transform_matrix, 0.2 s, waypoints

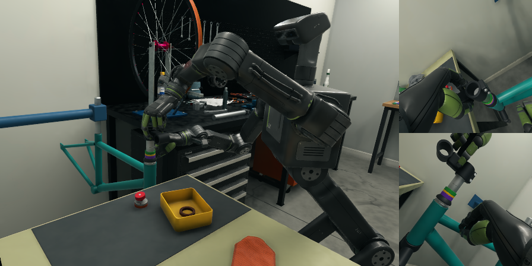R 526 -94 17, 62 36 -69, 61 33 72, 0, tips 14 41 124, 21 51 126, 4 50 125, -12 51 122, -28 53 109. L 509 14 141, 3 -2 -100, -74 -67 -1, 23, tips 14 -28 124, 24 -66 125, 6 -66 125, -10 -43 56, -22 -41 51. Base. Camera 414 896 414, -6 -96 -28, -100 4 6
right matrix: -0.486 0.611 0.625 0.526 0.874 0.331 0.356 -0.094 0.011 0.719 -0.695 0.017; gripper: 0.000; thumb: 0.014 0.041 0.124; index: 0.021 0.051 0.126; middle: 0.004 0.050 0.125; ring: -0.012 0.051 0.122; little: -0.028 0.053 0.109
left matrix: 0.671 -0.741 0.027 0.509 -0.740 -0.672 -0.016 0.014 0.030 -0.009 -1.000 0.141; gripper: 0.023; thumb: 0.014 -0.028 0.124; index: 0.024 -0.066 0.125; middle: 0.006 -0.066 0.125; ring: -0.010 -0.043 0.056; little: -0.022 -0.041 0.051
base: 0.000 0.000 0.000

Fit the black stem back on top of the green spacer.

right matrix: -0.486 0.611 0.625 0.526 0.874 0.331 0.356 -0.094 0.011 0.719 -0.695 0.018; thumb: 0.015 0.044 0.123; index: 0.021 0.048 0.125; middle: 0.004 0.049 0.125; little: -0.028 0.054 0.109
left matrix: 0.671 -0.741 0.026 0.509 -0.741 -0.672 -0.016 0.014 0.030 -0.009 -1.000 0.139; gripper: 0.009; thumb: 0.015 -0.043 0.119; index: 0.023 -0.058 0.123; middle: 0.006 -0.058 0.122; ring: -0.010 -0.043 0.055; little: -0.021 -0.041 0.051
